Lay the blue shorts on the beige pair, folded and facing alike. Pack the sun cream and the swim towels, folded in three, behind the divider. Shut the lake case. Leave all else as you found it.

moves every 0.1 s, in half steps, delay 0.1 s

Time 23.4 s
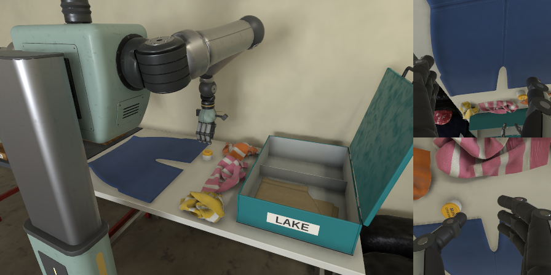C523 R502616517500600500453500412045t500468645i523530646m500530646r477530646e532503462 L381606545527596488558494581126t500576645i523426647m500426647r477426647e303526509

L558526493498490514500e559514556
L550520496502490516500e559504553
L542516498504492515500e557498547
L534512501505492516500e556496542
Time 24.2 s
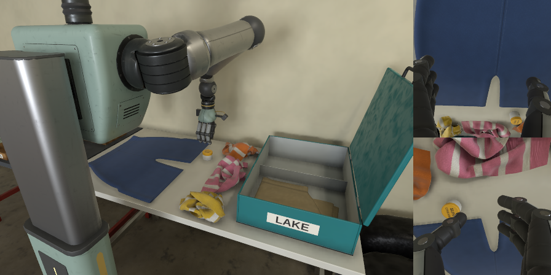C523 R502616517500600500453500412045t500468645i523530646m500530646r477530646e532503462 L398614546507600494547502588126t500576645i523426647m500426647r477426647e326526528

L509498508507496509500e532486518
L505496506506498508500
L504496505504498505500
hold
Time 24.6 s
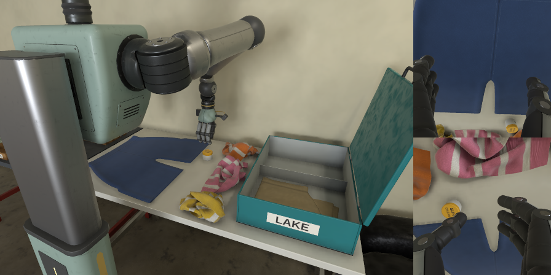C523 R502616516500600500453500412045t500468645i523530646m500530646r477530646e532503462 L399614549500600499544501590126t500576645i523426647m500426647r477426647e332523532

L500498497503500500500
hold
hold
hold
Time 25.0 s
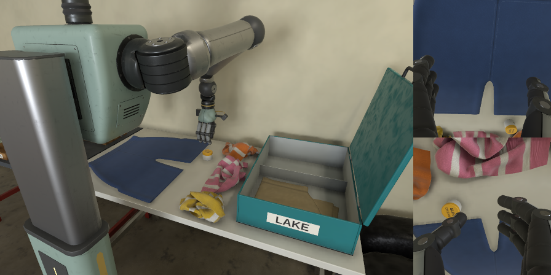C523 R502616516500600500453500412045t500468645i523530646m500530646r477530646e532503462 L399614549500600500544500590126t500576645i523426647m500426647r477426647e332523532

hold
L502496496
L501496494
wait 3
B504502501
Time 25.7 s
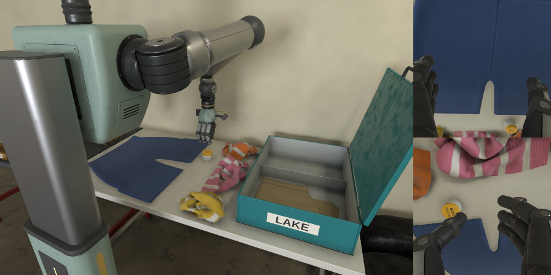C523 R502616516500600500453500412045t500468645i523530646m500530646r477530646e532503462 L399614548500600500544500590126t500576645i523426647m500426647r477426647e332523532

B513508503
R501500502 B523516505
B533522506
B540526508
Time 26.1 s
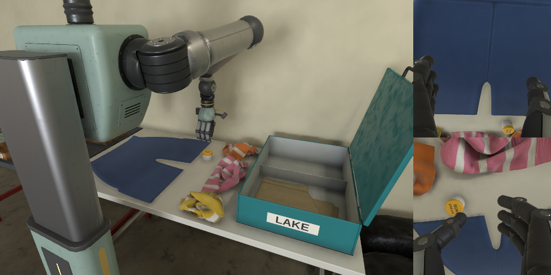C523 R501615522500600501453501412045t500468645i523530646m500530646r477530646e531503469 L398613553500600501543499590126t500576645i523426647m500426647r477426647e331523538

B545529510
B545530510
B543528509
L500494493 B536524507
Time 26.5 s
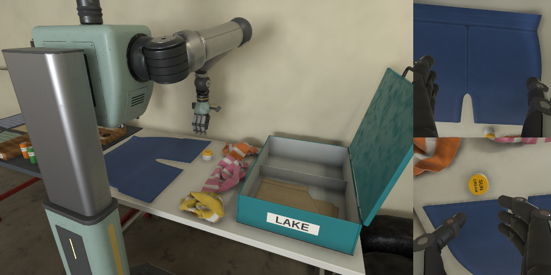C523 R495616549500600500456500410045t500468645i523530646m500530646r477530646e527503495 L392614577500600500541500591126t500576645i523426647m500426647r477426647e325523558

B529519506
B519512504
B508505502
hold
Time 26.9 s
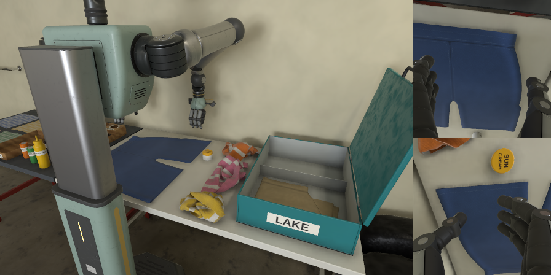C523 R491616566500600500457500410045t500468645i523530646m500530646r477530646e524503512 L387614592500600500539500592126t500576645i523426647m500426647r477426647e321523572

hold
hold
hold
hold
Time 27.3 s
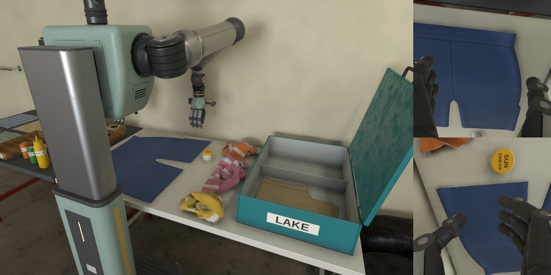C523 R491615565500600501457500410045t500468645i523530646m500530646r477530646e524503512 L387613591500600501539499592126t500576645i523426647m500426647r477426647e321523572

hold
hold
hold
hold
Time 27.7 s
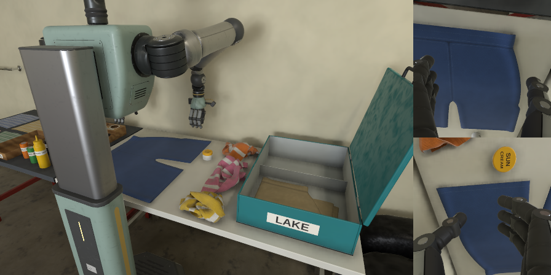C523 R491616566500600500457500409045t500468645i523530646m500530646r477530646e524503513 L387614592500600500539500592126t500576645i523426647m500426647r477426647e321523572

R501510509t500501500i500499500m500499500r500499500 L503510505t500498500i500502500m500502500r500502500
R503522522500498500500t500503499 L505524514t500495500i500505500m500505500r500505500e516500509
R504532534500496500500t500506499i500497500m500497500r500497500 L505534521t500492500i500508500m500508500r500508500
R506536540500496500500t500501500i500500501m500500501r500500501 L508538526t500490500i500510500m500510500r500510500
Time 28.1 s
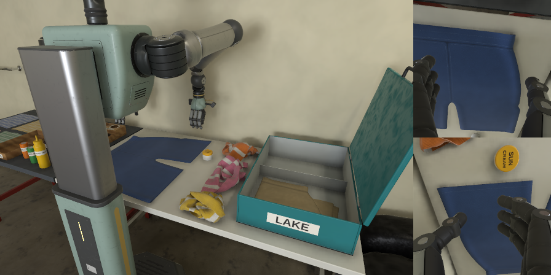C523 R491618568500600500458500409044t500469645i523530646m500530646r477530646e522505514 L387616593500600500539500592126t500573645i523428647m500428647r477428647e322523573

R505540543500494500500i500499500m500499500r500499500 L508544526500498500500t500490500i500510500m500510500r500510500
R505540543e467556526 L508544526t500491500i500510500m500510500r500510500
R505540543502496499500 L508544526t500493500i500510500m500510500r500510500
R505542543502496499500t500499500 L510544528t500494500i500511500m500511500r500511500
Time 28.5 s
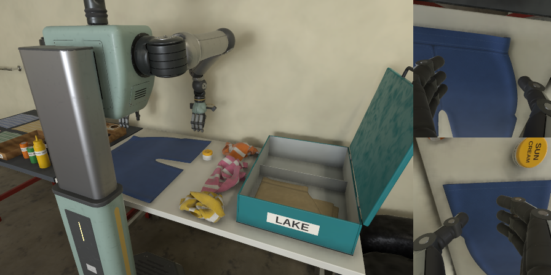C523 R492627578500600500461500408041t500471645i523529647m500529647r477529647e516514520 L389626600500600500538500592104t500562645i523441647m500441647r477441647e327527575

R504540544500494500500e448556524 L508544526t500494500i500511500m500511500r500511500
R505542538i500501500m500501500r500501500e447562522 L507546524t500493500i500511500m500511500r500511500
R505548528502498499500 L507548520502498499500t500492499i500511500m500511500r500511500
R505552521503498500500 L506552513t500491499i500512500m500512500r500512500
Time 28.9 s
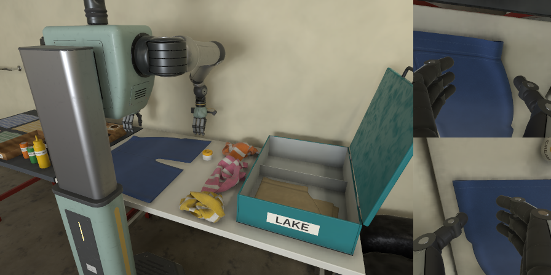C523 R493636588500600499464499407041t500470645i523529646m500529646r477528646e506525525 L391636606500600500538500592084t500556646i523454647m500454647r477454647e333532577

R504552512e453566506 L505552507t500491500i500512500m500512500r500512500
R505552504e455566502 L504550502t500490500i500505500m500505500r500505500
R503544498 L504540499t500490500i500505500m500505500r500505500
R502530499 L502530499t500490500i500503500m500503500r500503500
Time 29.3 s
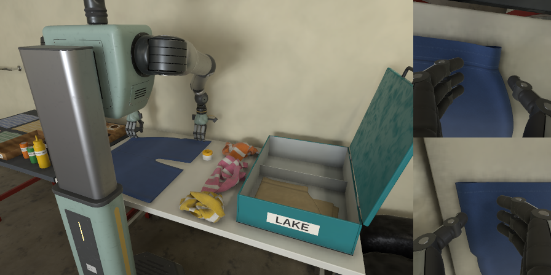C523 R494648592500600500465500406042t500470645i523529646m500529646r477529646e496538527 L392648609500600500538500593062t500546645i523466647m500466647r477466647e338538577

R502514499 L500516497t500490500
Lt500497499i500503499m500503499r500503499
Lt500491498i500506499m500506499r500506499
Lt500498500i500501500m500501500r500501500
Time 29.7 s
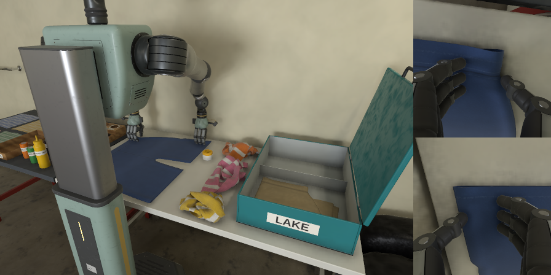C523 R494653593500600500466500406042t500470645i523529646m500529646r477529646e492542527 L392653609501600500538500593049t500536645i523469647m500469647r477469647e339540577

Lt500497500i500501500m500501500r500501500
Li500498500m500498500r500498500
R500498493 L500498500i500498500m500498500r500498500
hold
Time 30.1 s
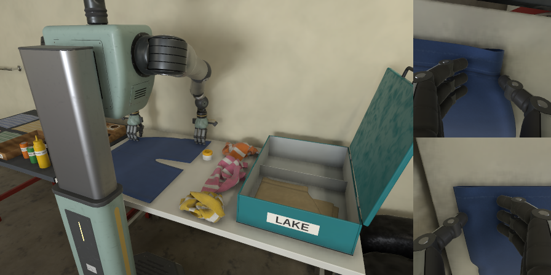C523 R495653593500600500466500406042t500470645i523529646m500529646r477529646e492542527 L392653609501600500538500593044t500533645i523471646m500471646r477471646e339540577

L500496497
hold
hold
hold
R501502494 L499504498
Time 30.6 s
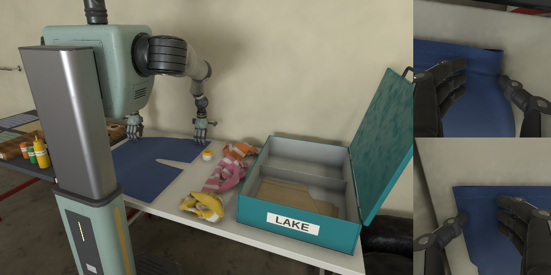C523 R495653593500600500466500406042t500470645i523529646m500529646r477529646e493542527 L392653609501600500538500593045t500533645i523470646m500470646r477470646e339540577

R501506494 L500508497
R500510493 L500510497
R500508493 L500508497
R500508493
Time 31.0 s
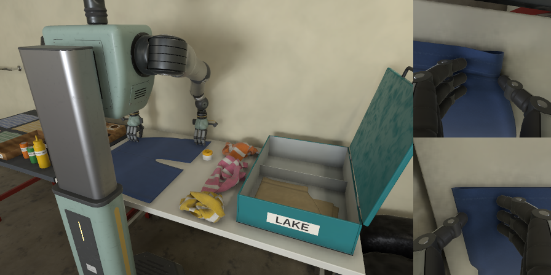C523 R495654593500600500465500406042t500470645i523529646m500529646r477529646e492543527 L392654609500600500538500593045t500533645i523470646m500470646r477470646e340541577

hold
Ri500500501m500500501r500500501 Li500499501
Lm500499501
Rt500501500m500499501r500499501 Li500501501m500501501r500501501
Rt500505500i500496500m500496500r500496500 Lt500496500i500504500m500504500r500504500
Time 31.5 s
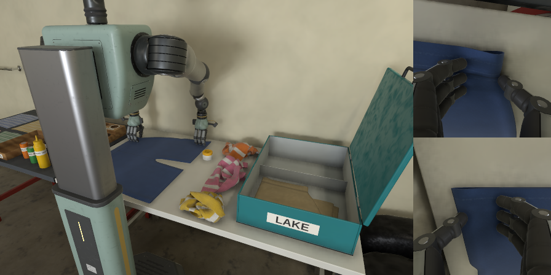C523 R495654593500600500465500406041t500470645i523528646m500528646r477528646e491544527 L392654609500600500538500593045t500533645i523470646m500470646r477470646e340541577

Ri500495500m500495500r500495500 Lm500505500r500505500
Lt500496500i500505500r500505500
Rt500505500i500496500m500495500r500495500 Lt500496500m500504500r500505500
Ri500496500m500496500r500496500 Lt500496500i500504500m500504500r500505500
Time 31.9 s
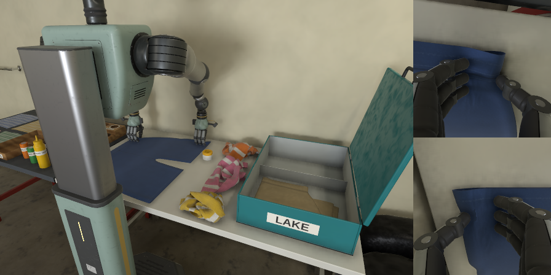C523 R494654592500600500465500406033t500474645i523525646m500525646r477525646e491544527 L391654609500600500538500593038t500529645i523474646m500474646r477474647e340541577

Rt500504500i500496500m500496500r500496500 Lt500496500i500504500m500504500r500505500
Rt500504500i500496500m500496500r500496500 Lt500496501i500504501m500504501r500505500
Rt500504500i500496500m500496500r500496500 Lt500496501i500504501m500504501r500505500
Rt500504501m500496501r500496501 Lt500495500i500504500m500504500r500505500
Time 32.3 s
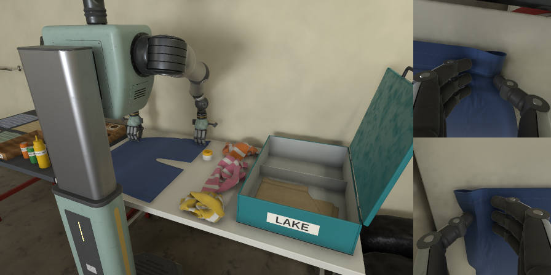C523 R494654592500600500466500406025t500478645i523521646m500521646r477521646e491544527 L392654609500600500538500593030t500525645i523477646m500478646r477478647e340541577

Rt500504501i500497501m500496501r500496501 Lt500494500i500505500m500505500r500505500
Rt500505500i500497501m500496501r500496501 Lt500494500i500505500m500505500r500505500
Rt500506500i500496501m500495500r500495500 Lt500494500m500505500r500506500
Rt500506500i500495500m500495500r500495500 Lt500494499i500504500m500505500
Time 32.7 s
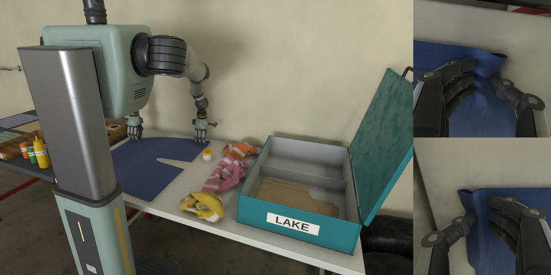C523 R494654593500600500466500406017t500482645i523517647m500517647r477517647e491544527 L392654609500600500538500593020t500520645i523482646m500482646r477483647e340541577

Rt500506500i500495500m500495500r500495500 Lt500494499i500504500m500505500r500506499
Rt500506500i500495500m500495500r500495500 Lt500494500i500504501r500506500
Rt500506499i500495500m500494500r500495500 Lt500495500i500504501m500504500r500505500
Rt500502499i500495500m500499500r500494500 Lt500495500i500504500m500504500r500505500
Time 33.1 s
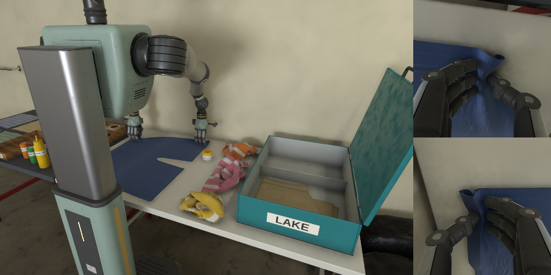C523 R494654593500600500466500406011t500486646i523513647m500515647r477513647e491544527 L392654609500600500538500593010t500515645i523487646m500487646r477489647e340541577

Ri500494500m500499499r500494500 Lt500494499i500505500m500504500r500506499
Ri500494499r500494499 Lt500494499i500505500m500505500r500506499
Ri500494499r500493499 Lt500496499r500506499
Ri500499499 L500506500t500499499i500505500m500505500r500506500
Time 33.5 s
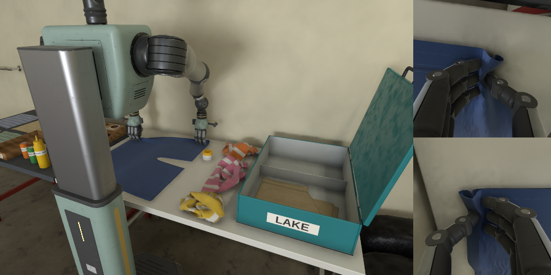C523 R494654593500600500465500406011t500486646i523509647m500514647r477508647e491544527 L392654609500600500538500593005t500512646i523490647m500489647r477493647e340541577

Rr500494500 Li500505500m500501500r500506500
Rr500497500 Li500506499r500506499
Rt500510496i500495499m500496499r500496498 Li500506500m500499500
Rt500518492i500491497m500491497r500492496 Li500501500m500501500r500503499
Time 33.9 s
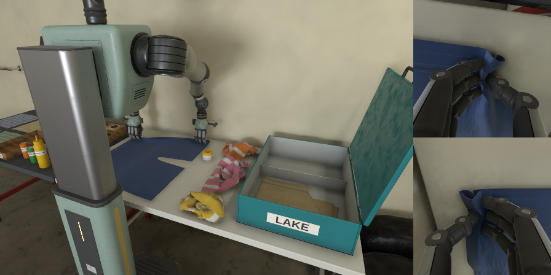C523 R494654593499600501466500406011t500486646i523508646m500514646r477505647e491544527 L392654609500600500538500593006t500514646i523494647m500491647r477496648e340541577

R501508494499500498500t500524487i500488495m500488495r500488494 Lt500489496i500505498m500505498r500506497
Lt500481491i500509495m500510496r500511495
Rt500518490i500492497m500489496 L499506498500500500500t500475487i500512494m500513495r500514493
hold
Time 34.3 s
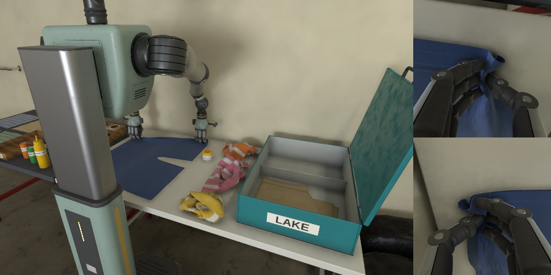C523 R495654593500600500466500406002t500493642i523500643m500513646r477501645e490544527 L392654609500600500538500593003t500512645i523495646m500491646r477499646e340541577

hold
Ri500496498
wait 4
R499490488 L498496497
R497472485 L497488495
R496452483 L497478495
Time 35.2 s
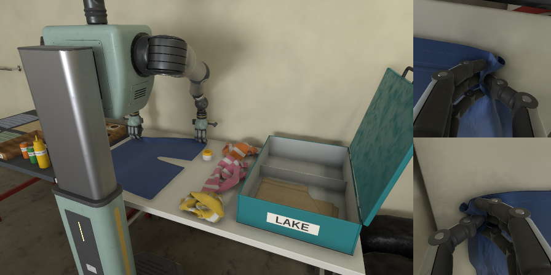C523 R494653592500600500466500406001t500494642i523498643m500513646r477500645e492543527 L392654609500600500538500593003t500511644i523497645m500490647r477501646e340541577

R493438480500502500500 L497470495m500514494
R493432476m500487495 L497466492
R491432472500502500500 L496466491
R489436471 L496468491
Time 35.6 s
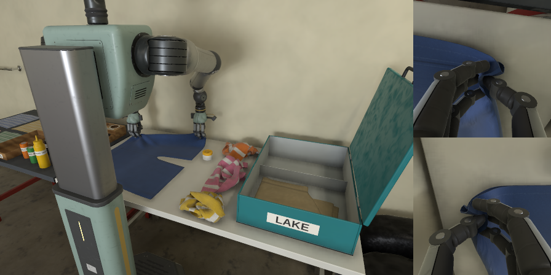C523 R492642589500600500465500406001t500495642i523496642m500514646r477499644e504532525 L391649608500600500538500593002t500510644i523501644m500489647r477501645e337538577

R487440468500502500500 L496470491
R486444463 L495472489500502500500
R484446460500502500500r500493497 L495474486
R482448457500504500500 L494476485
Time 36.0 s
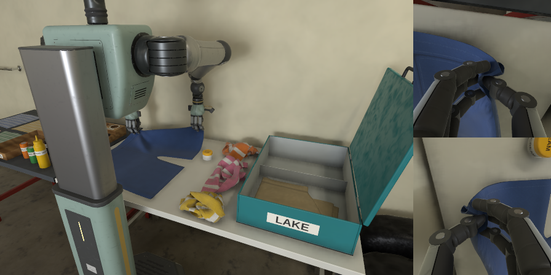C523 R489629582500600501463501407001t500495642i523496642m500514646r477499644e514522521 L390642607501600500538500592002t500509644i523502643m500489647r477502645e333535576

R481450455 L492474486501502502500
R481452455498502501500 L494474485
R481452455498502501500t500515491 L494476485500502500500
R482452457500504500500e519472485 L492478486
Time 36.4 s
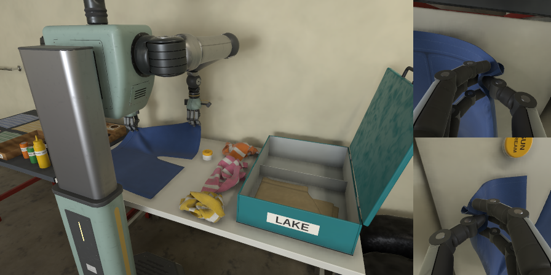C523 R485618573500600501461501408001t500495642i523496642m500514646r477499644e521515517 L389637604500600501540499592002t500509644i523502643m500489647r477502645e330532575

R484456460e511466488 L495480486
R487464468e504466492 L496482488498502501500e498490501
R492474474498502501500e499468496 L494486492e501488502
R497486485e499480498 L499490496
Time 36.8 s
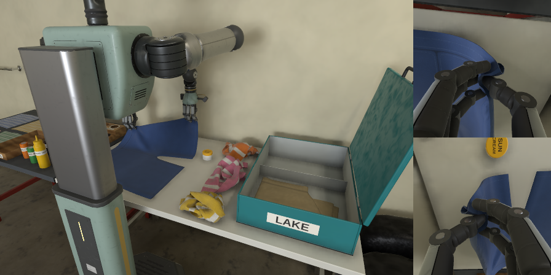C523 R481609565501600501460501408001t500495642i523496642m500514646r477499645e524508513 L388633601500600500541500591002t500509644i523502643m500489647r477502645e327530575

R500496493e500496500 L500498497
Re498500501
hold
hold
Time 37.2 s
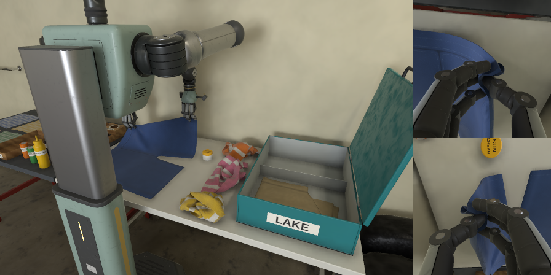C523 R480607563500600500459500409001t500495642i523496642m500514646r477499645e524505513 L388632601500600500541500591002t500509644i523502643m500489647r477502645e327529575

hold
hold
hold
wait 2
B493500500
